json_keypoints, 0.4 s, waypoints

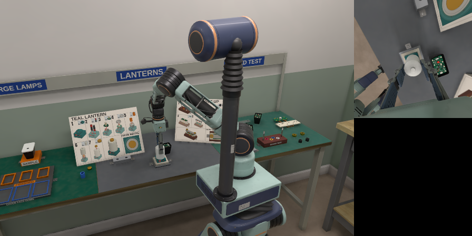R 507 179 98, 0 0 -100, 98 -18 0, 50. Base. Camera -757 617 907, 83 -36 -42, -41 -91 -2
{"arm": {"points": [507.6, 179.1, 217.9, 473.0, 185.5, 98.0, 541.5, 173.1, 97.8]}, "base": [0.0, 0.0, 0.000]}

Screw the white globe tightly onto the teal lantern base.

{"arm": {"points": [507.2, 179.6, 217.8, 490.1, 208.4, 97.8, 524.1, 150.1, 97.9]}, "base": [0.0, 0.2, 0.000]}
